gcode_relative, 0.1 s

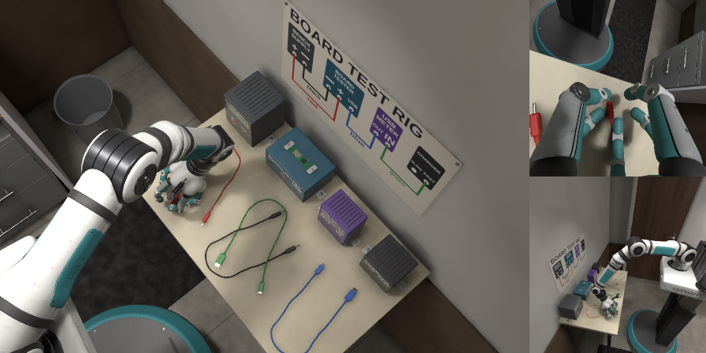R 432 293 27, -58 9 -81, 39 90 -18, 42, tips 0 -29 147, 28 -9 147, 17 24 147, -17 23 147, -28 -9 146. Base. Camera 385 -274 1369, 20 33 -92, 85 -53 -1

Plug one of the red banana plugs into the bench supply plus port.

G91 G1 X0.1 Y-0.1 Z-0.9 A0.0 B0.0 C0.0 S31.1
M100 (thumb) 0.0 3.2 0.0
M100 (index) -3.6 1.1 0.0
M100 (middle) -2.1 -3.1 0.0
M100 (ring) 1.9 -3.3 -0.2
M100 (little) 3.4 1.3 -0.1
